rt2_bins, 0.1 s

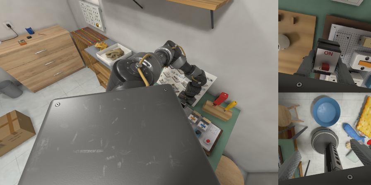R 310 -400 545, 0 0 -100, -64 -76 0, 110. L 476 441 102, 0 0 -100, 53 -85 0, 42. Base. Head 80 52. Camera 63 74 822, 11 60 -79, 98 -17 0

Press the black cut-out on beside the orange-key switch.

0 128 128 128 128 128 128 0 135 122 122 128 128 130 180 128 128 128 128 128
